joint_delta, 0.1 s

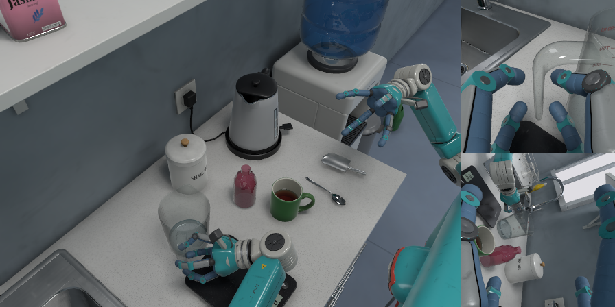R joints 15 41 21 118 121 -79 26, 372 -265 274, 19 98 -7, 90 -14 41, 126, tips 0 -73 123, 72 0 123, 0 72 123, -72 0 123. L joints 52 27 -65 107 -13 -115 -131, 528 190 87, 79 51 -33, 57 -44 69, 38, tips 0 26 123, 26 0 123, 0 -26 123, -26 0 123. Torso joints 496. Camera 192 456 877, 42 -54 -73, -78 -62 0

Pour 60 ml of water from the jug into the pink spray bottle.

R499500500500500500500500 L465483533535451495443499t500501500i500500500m500500500r501500500
